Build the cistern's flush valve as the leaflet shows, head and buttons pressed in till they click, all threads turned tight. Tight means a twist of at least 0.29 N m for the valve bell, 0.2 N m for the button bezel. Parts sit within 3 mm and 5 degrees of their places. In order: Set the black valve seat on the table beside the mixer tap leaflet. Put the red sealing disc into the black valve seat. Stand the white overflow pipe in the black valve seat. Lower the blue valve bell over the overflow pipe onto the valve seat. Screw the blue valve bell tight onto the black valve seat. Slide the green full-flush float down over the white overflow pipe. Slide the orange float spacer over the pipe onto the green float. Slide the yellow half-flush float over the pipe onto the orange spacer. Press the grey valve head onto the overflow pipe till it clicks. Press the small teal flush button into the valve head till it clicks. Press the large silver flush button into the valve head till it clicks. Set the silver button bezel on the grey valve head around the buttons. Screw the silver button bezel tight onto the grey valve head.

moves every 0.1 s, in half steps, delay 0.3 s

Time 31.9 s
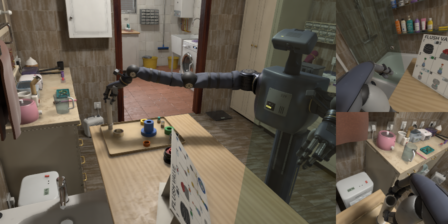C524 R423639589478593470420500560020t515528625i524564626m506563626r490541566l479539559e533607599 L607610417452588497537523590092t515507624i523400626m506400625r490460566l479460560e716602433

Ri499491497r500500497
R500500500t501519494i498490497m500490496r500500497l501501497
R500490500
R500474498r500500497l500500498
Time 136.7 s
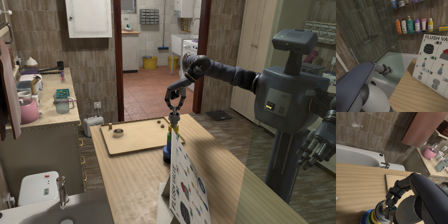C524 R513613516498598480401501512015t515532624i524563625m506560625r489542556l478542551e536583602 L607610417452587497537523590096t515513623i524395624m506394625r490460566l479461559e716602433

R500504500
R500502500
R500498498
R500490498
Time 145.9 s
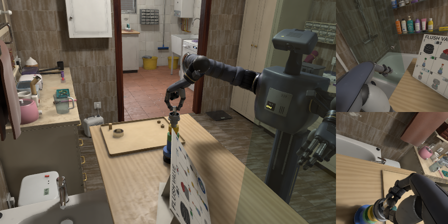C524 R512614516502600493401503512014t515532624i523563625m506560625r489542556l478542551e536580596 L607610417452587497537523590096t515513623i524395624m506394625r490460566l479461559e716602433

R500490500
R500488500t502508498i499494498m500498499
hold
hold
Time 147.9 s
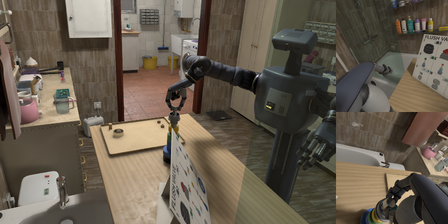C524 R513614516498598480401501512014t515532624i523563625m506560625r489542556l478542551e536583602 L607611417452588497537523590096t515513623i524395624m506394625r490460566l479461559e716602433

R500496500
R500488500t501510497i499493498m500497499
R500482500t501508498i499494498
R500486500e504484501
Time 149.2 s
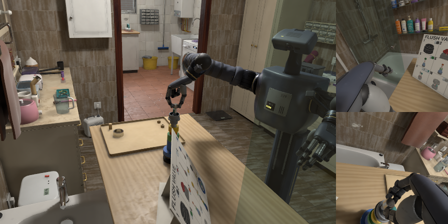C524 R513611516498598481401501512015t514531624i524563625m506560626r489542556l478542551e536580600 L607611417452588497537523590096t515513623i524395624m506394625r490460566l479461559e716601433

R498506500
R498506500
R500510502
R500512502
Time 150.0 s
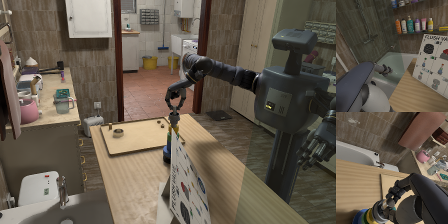C524 R512614516495599491401496512015t514531624i524563625m506560626r489542556l478542551e536581597 L607611417452588497537523590096t515513623i524395624m506394625r490460566l479461559e716601433

hold
hold
hold
R500502500t503514496i499492498m500495498
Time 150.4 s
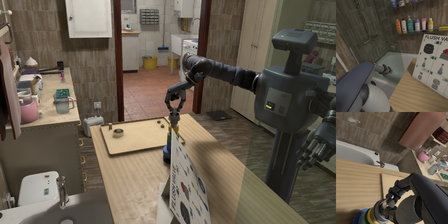C524 R512615516495599491401496512015t514531624i524563625m506560626r489542556l478542551e536581597 L607611417452588497537523590096t515513623i524395624m506394625r490460566l479461559e716601433

R500506500t503518494i498490497m500493497
R500512500
R500516500t502518494i498489496m500493497
R500516500
R500514500
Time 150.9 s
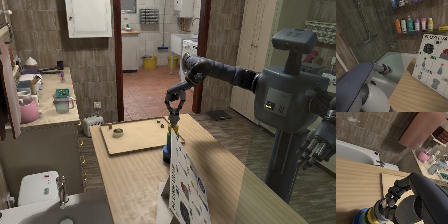C524 R512617516495599491401496512014t515532624i524563625m506559626r489542556l478542551e536582597 L607611417452588497537523590096t515513623i524395624m506394625r490460566l479461559e716601433

R502514502t502519493m499492497
R500514500t503522492i498487496
Rt503524491i498486495m499490496
Rt503524491i497485495
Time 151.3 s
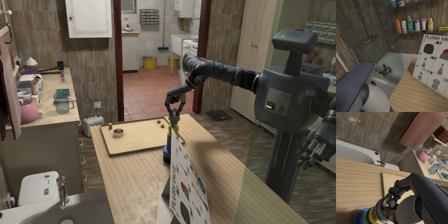C524 R512619516494599491401496512013t515532624i524563625m506559625r489542556l478542551e535583598 L607610417452587497537523590096t515513623i524395624m506394625r490460566l479461559e716601433

hold
Rm500490496
hold
R500510500
R500508500
R498506500
R498502500t502519494i498489497m500492497
R500502500t501507498i500496499m500497499
R500500500t500499500i500501500m500501500
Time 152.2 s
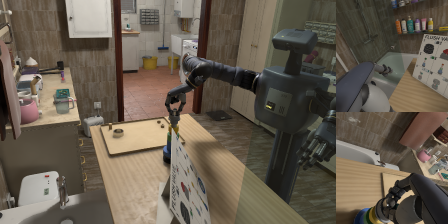C524 R512619516494599491401496512013t515533624i523563625m506559625r489542556l478542551e535583598 L607611417452588497537523590096t515513623i524395624m506394625r490460566l479461559e716601433

Rt500498500i500502500m500502500
Rt500497500i499503500m500503500
Rt500496500i500504500m500504500
Rt500492500i500507500m500509500r500500503l500499501
Rt500491500i500504500m500507500r500499504l501498505
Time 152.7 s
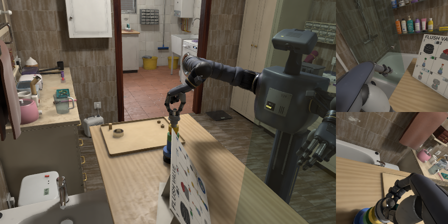C524 R512619516495599491401496512016t515531624i524564625m506560626r489542556l478542551e535583598 L607611417452588497537523590096t515513623i524395624m506394625r490460566l479461559e716601433

Rt500492500i500501500r500498507l500499504
Rm500503500r500500504l500499503
Rt500498501r500501503l500500502
R500498500t500502501m500501500r500500502
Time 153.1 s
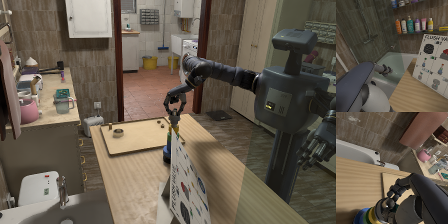C524 R512619516495599491401496512029t515525624i523570625m506568625r490542559l478540554e535583598 L607610417452588497537523590096t515513623i524395624m506394625r490460566l479461559e716601433

R500486502r500500502l501500502
R500470502t500496500i500506500m500506500e506480499
R495456503t500487500i500515500m500514500r500500501l501500502
R486448509502502500500t500482500i500518500m500518500r500499501
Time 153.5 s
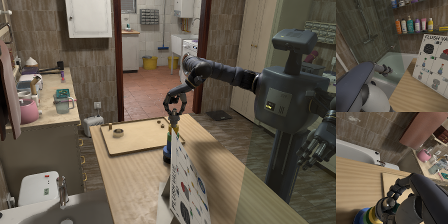C524 R512618516495600491401496512032t515522625i523569625m506570625r490541564l478540557e536583598 L607611417452588497537523590096t515513623i524395624m506394625r490460566l479461559e716601433

R472460522m500513500
R454480535502504500500r500499501l500499501
R437500549
R425518557502506498500e497516542
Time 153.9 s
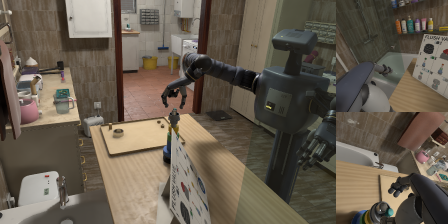C524 R510609518495600492401496512061t515509625i523585625m506585626r490541565l479540559e537578599 L607611417452588497537523590096t515513623i524395624m506394625r490460566l479461559e716602433

R421534558502508498500e498516539
R422544556502508500500
R424548555502508500500
R424552555502508500500
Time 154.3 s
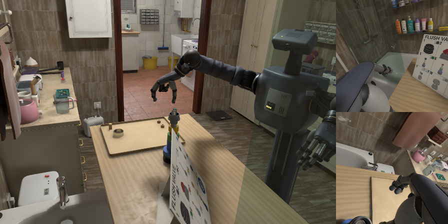C524 R495610529497600493401498516069t515504625i523588625m506589625r490540566l478539560e536581607 L607610417452588497537523590096t515513623i524395624m506394625r490460566l479461559e716602433

R426556557502508500500
R428558555502508500500
R430558552504510499500e497520505
R431562550504510499500e498518500
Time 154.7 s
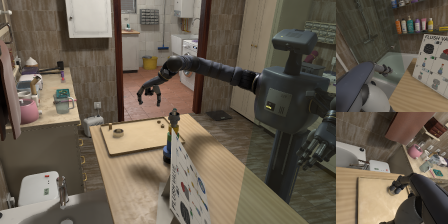C524 R480620540497600495402498521069t515504625i523588625m506589625r490540566l478539560e536586611 L607611417452588497537523590096t515513623i524395624m506394625r490460566l479461559e716602433

R433564549502508500500
R433566549502508500500
R433568549502508500500
R435570547502506500500
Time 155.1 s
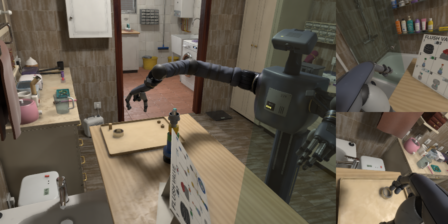C524 R464633552498600498404499528069t515504625i523588625m506589625r490540566l478539560e535591613 L607611417452588497537523590096t515513623i524395624m506394625r490460566l479461559e716602433

R440572544502506500500
R443574539502506500500
R452574533500504502500
R462568525
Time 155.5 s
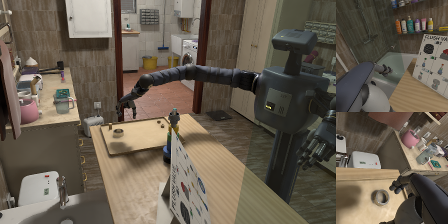C524 R448650564500600500406500534069t515504625i523588625m506589625r490540566l478539560e533601607 L607610417452588497537523590096t515513623i524395624m506394625r490460566l479461559e716602433

R477550515
R491530504
R498512498
hold
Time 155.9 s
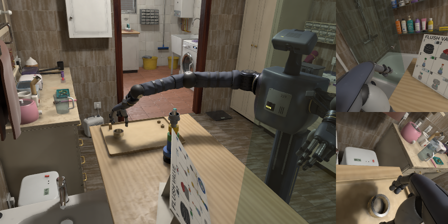C524 R439665571500600500407500536069t515504625i523588625m506589625r490540566l478539560e533608600 L607611417452588497537523590096t515513623i524395624m506394625r490460566l479461559e716602433

hold
R500508500
R500516498500502500500
R500526498
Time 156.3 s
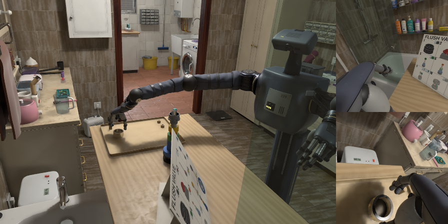C524 R437669572500600500407500536069t515504625i523588625m506589625r490540566l478539560e533610598 L607611417452588497537523590096t515513623i524395624m506394625r490460566l479461559e716602433

R500532498t500502500i500495500m500496500
R502530498t500510500i500488500m500488500
R500520500i500488500m500488500
R500510500t500510500i500489500m500488500
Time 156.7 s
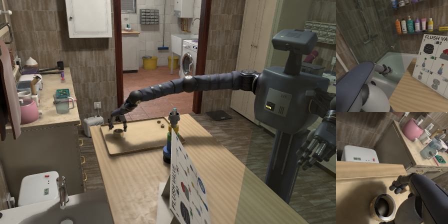C524 R437673572500600500407500537069t515504625i523588625m506589625r490540566l478539560e534613595 L607611417452588497537523590096t515513623i524395624m506394625r490460566l479461559e716602433

Rt500498500i501500500m500499500
Rt501507500i500497500m500497499r500500499l501501499
Rt501516498i499493499m500494498r500500497l501501497
Rt502523496i499490498m500490497
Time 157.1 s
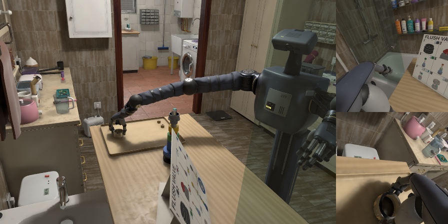C524 R437676571500600500407500537053t515510625i524578625m506578626r490540566l478539560e534615594 L607610417452588497537523590096t515513623i524395624m506394625r490460566l479461559e716602433

R500502500t502521497r500500497l501500497
Rt502523496i499487498m500488497r500500497l500500498
Rl500500498 Li498500500m500507500
Rr500500497l500500498 Li496500500m498526495
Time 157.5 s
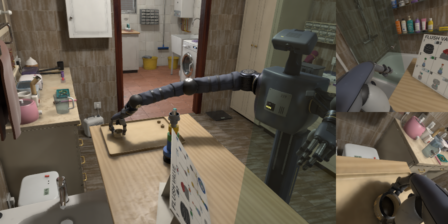C524 R437677571500600500407500537051t515512624i524578625m506578625r490540563l479540557e534615594 L607611417452588497537523590096t515513623i524395624m506394625r490460566l479461559e716602433

Li493500499m499556472
Rr500501497l501501498 Li493500499m500552455
Lm503531460
Lm501509479
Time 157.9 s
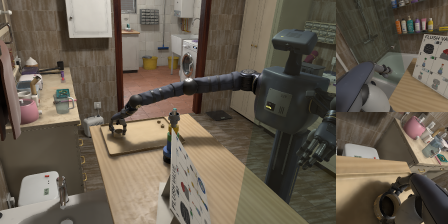C524 R437677571500600500407500537050t515512624i524577625m506577625r490540560l479540554e534615594 L607611417452588497537523590094t515513623i521395624m505412623r490460566l479461559e716602433

Rr500501498l500501498 Lm500502493
Lm500501495
hold
Lm500500497
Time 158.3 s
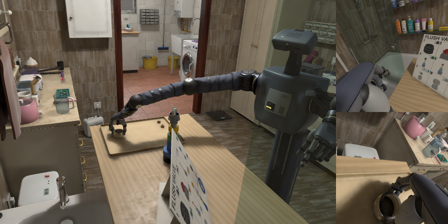C524 R437677571500600500407500537050t515512624i524577625m506577625r490541558l479541552e534615594 L607611417452588497537523590070t515513623i515399625m506456579r490460566l479461559e716602433

Rr500502499
hold
hold
hold
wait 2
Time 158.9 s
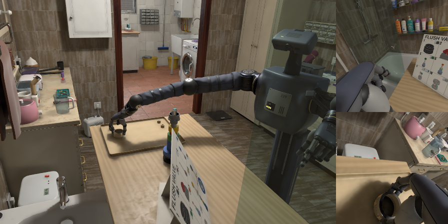C524 R437677571500600500407500537050t515512624i524577625m506577625r490543556l479541551e534615594 L607611417452588497537523590070t515513623i515399625m506456574r490460566l479461559e716602433

R500490500500498500500 L490502508t500488501i500506500
R502474500500494500500e496478517 L478504521502504502500t500483501i500511500
R503450497500484498500e496464538 L461506537507508505500t500485501e471500488
R511428494500470498500 L446510555510510508500t500487500i500510499
R520418489500456500500 L436512563514512509500t500493500i500506500
R529416481500446500500 L429510569517514513500t501478498i501521499m500500498r500500498l500500498
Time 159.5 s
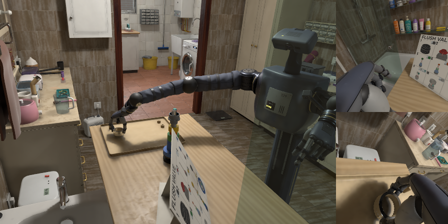C524 R438671571500600500405500531050t515512624i524577625m507577625r490543556l479541551e533610598 L602611422450587501539522590050t515497624i515409625m506456574r490460566l479461559e712601431

R534424476500442500500 L427514569519518514500t500495500i500507500m501500500r499500500l500501500
R537432473500442498500 L429514569519520514500t500502500i500499500m500500501r500500501l500500501
R539438471500442498500 L429514567522520516500m500500501r500500501e449514491
R539444471498440498500e508482529 L427514567522520516500e445516494
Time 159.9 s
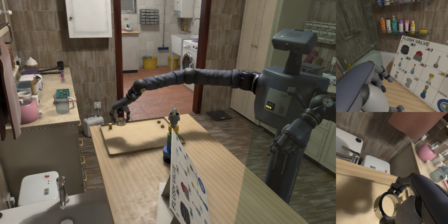C524 R444653567500600501400500493050t515512624i524577625m507577625r490543556l479541551e535603615 L586614437444581517547514587025t516481624i516425625m506456573r490460565l479461558e699604427

R537450473498440498500 L427514569522520518500e444522496
R537452473500442500500 L427514569524522517500
R541456471500442500500 L427516567522522518500
R540456469498440498500 L427514567522522518500
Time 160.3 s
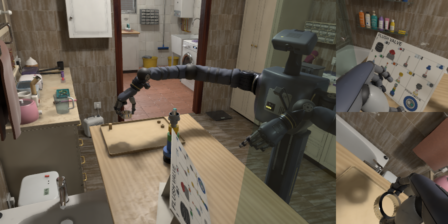C524 R452641561500600500414500450050t515512624i524577625m507577625r490543556l479541551e536599621 L570617454439569539559507580037t515489624i515417625m506456574r490460566l479461560e686608426

R539460471500440498500 L427516567522520516500
R541462471500442498500 L427516569522520516500
R541464471500442498500 L425516570520518516500e427536522
R543464470500442500500 L425516570518516515500
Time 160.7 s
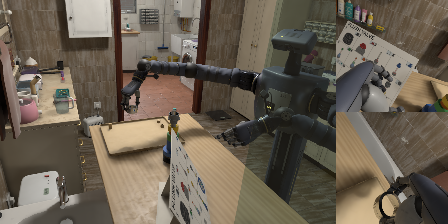C524 R461631554500600500445500417050t515512624i524577625m507577625r490543556l479541551e536598620 L553619470440553560572501570037t515489624i515417625m506456574r490460566l479461560e672617427

R543466470500442500500 L427516569517516513500
R543468470500442498500 L429516569514512509500
R546468465500442498500 L434514564510508508500
R548466465500442500500e497472441 L443512556505506505500e439518538
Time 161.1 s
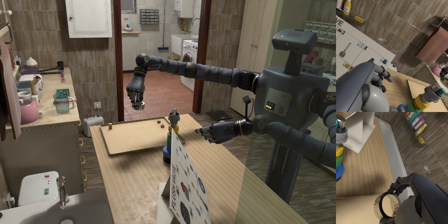C524 R470623548499600500486500401050t515512624i524577625m507577625r490543556l479541551e534596613 L537622486445537575581500559037t515489624i515417625m506456574r490460566l479461560e655625433

R550466465502442500500 L460508542502502502500e457508528
R552466464502442500500 L479504525
R555468461500442500500 L492504508
R558470459500442500500 L498502500
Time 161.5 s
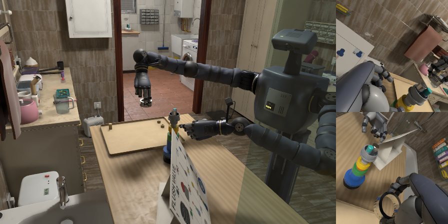C524 R479617541500600500526500403050t515512624i524577625m507577625r490543556l479541551e534592604 L525625498448531580584499555037t515489624i515417625m506456574r490460566l479461560e644629440

R564472455502442500500
R569472450502442500500t503523497i498487498
R571476450500450500500e517472455
R569486450500460500500e514470479
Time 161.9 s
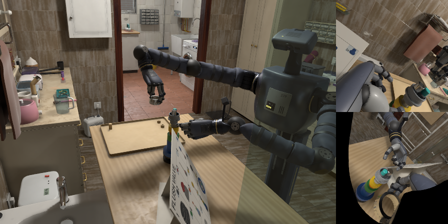C524 R494609531500600500570500428050t515512624i524577625m507577625r490543556l479541551e536586585 L523625500448531579583500555037t515489624i515417625m506456574r490460566l479461560e640630443

R559500461502474498500e507486492
R545512470502486498500
R525518482
R511516494
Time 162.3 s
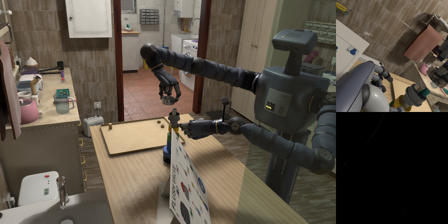C524 R507606521499600500588501452050t516511625i524577625m506577625r490543556l479541551e539581579 L523625500448531579583500555037t515489624i515417625m506456574r490460566l479461560e640630443

R504510499
hold
Rt500524496m500490498
hold
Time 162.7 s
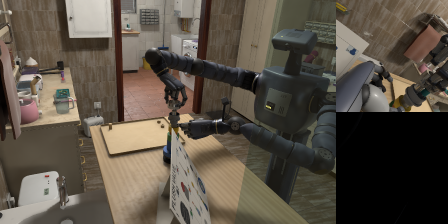C524 R512609518500600500590500456050t516511625i524577625m506577625r490543556l479541551e538583580 L523625500448531579583500555037t515489624i515417625m506456574r490460566l479461560e640630443

R500500500498504500500
R500500500498516500500
R498500502500534500500
R498498502500556500500
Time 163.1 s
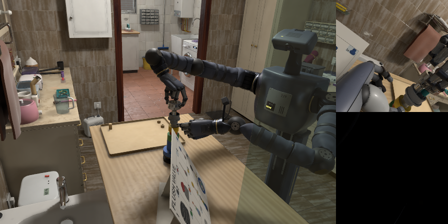C524 R512609517500600500589500454050t515511624i524577625m507577625r490543556l479541551e538583581 L523625500448531579583500555037t515489624i515417625m506456574r490460566l479461560e640630443

R500498500500570500500e493502588
R502498502498562500500
R502498502498544500500
R502498498500524498500
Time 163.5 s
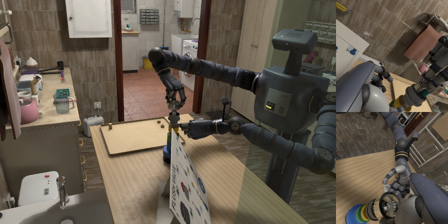C524 R512609517500600500565501424050t515511624i524577625m507577625r490543556l479541551e535584595 L523625500448531579583499555037t515489624i515417625m506456574r490460566l479461560e640630443

hold
hold
hold
R500500502
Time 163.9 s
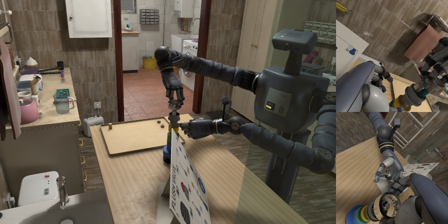C524 R512609518500600500547500412050t515511624i524577625m507577625r490543556l479541551e535584601 L523625500448531579583500555037t515489624i515417625m506456574r490460566l479461560e640630443

hold
R500504500498500502500 L497500505
R502510500 L493504514500500502500
R502520500 L486510528
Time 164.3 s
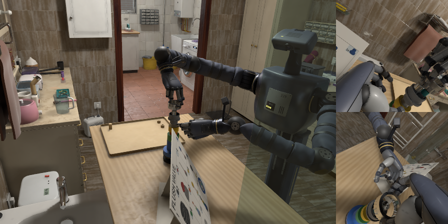C524 R512609518500600500547500412050t515511624i524577625m507577625r490543556l479541551e535584602 L523625500448531579583500555037t515489624i515417625m506456574r490460566l479461560e640630443

R502530500 L480514539
R500534500498500502500e498508511 L476514542
R500530500 L478514540
R502520502 L481512533
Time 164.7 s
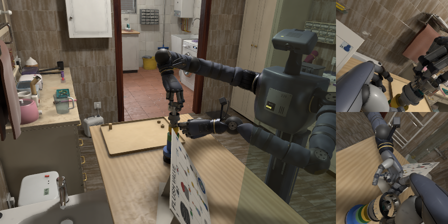C524 R512614517499600500547500412050t515511624i524577625m507577625r490543556l479541551e535586603 L520627506447531579583500555037t515489624i515417625m506456574r490460566l479461560e636633447

R502514500 L480510531e476504524
R500508498 L481510527t500490500i500509500e480502521
R500504500 L488508519t500486500i500512500
L494506511t500487500i500512500
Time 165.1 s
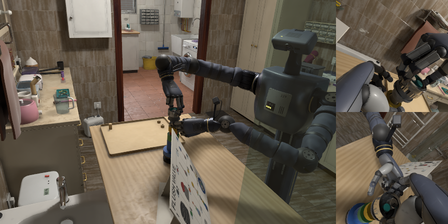C524 R512619517498600499547500412050t515511624i524577625m507577625r490543556l479541551e535587605 L515630514447531579583500555037t515489624i515417625m506456574r490460566l479461560e630635453

Lt500490500i500512500
L498500502t500491500i500499500
Lt500497500i500502499
Lt501486496i502519495m500500499r500500499l500500499
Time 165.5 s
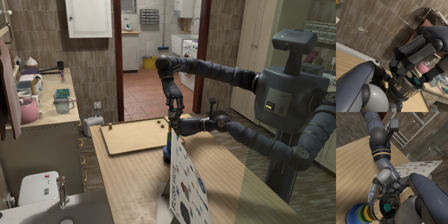C524 R512619517498600499547500412050t515511624i524577625m507577625r490543556l479541551e535588605 L514631516447531579583500555018t515476624i515428626m506457574r490460566l479461560e628636455

R500502500500510500500 Lt503471488i505537486m500500497r500500497l500500497
R500502500500530500500 Lt505459479i508546477l501500497
R500502500502556500500 Lm500500497r500500497
R500502500502578500500e513474548 L501498504t505458480i507545477m500500497r500500497l501499498
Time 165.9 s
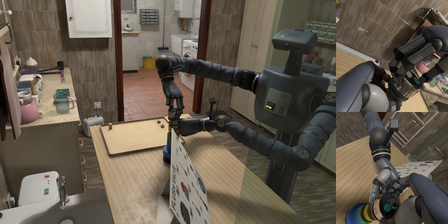C524 R512619517498600499545499411050t515511624i524577625m507577625r490543556l479541551e535588606 L513631516447531579583500555015t515474624i515430625m506457573r490460565l478461559e628636455

R500502500500590500500t503523497i499488498e519458549 Lm500500497l501500498
R500502500498590500500 Lt506460480i508546476m500500497r500500497l500500498
R500502500500588500500 Lm500500497r500500497l500500498
R500502500500588500500e515452495
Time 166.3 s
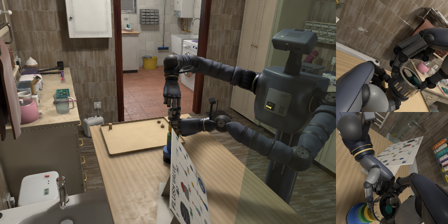C524 R512619517498600500492500400050t514511624i524577625m507577625r490543556l479541551e537582616 L514631517447531579583500555014t515472624i515429625m506456569r490460561l479460556e628636455

R502502500500590500500t504523496 Lm500500497r500499497l500499498
R502502500502594500500
R502502500502602500500t505524496i498488498
R502502500502608500500e512454413 Li508546477m500499498r499499499l500499499
